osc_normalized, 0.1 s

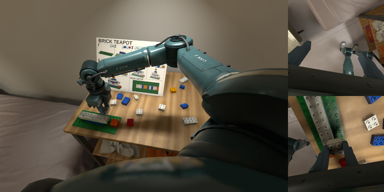R 481 -132 89, 0 0 -100, 60 -80 0, 31. L 452 363 297, 0 0 -100, 0 -100 0, 110. Base. Head -39 46. Camera 92 -50 545, 54 -44 -72, -63 -78 0

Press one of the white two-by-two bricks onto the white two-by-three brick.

[0.000, 0.033, -0.033, 0.000, 0.000, 0.000, 1.00, 0.000, 0.000, 0.000, 0.000, 0.000, 0.000, -1.00, 0.000, 0.000, 0.000, 0.000, 0.000]
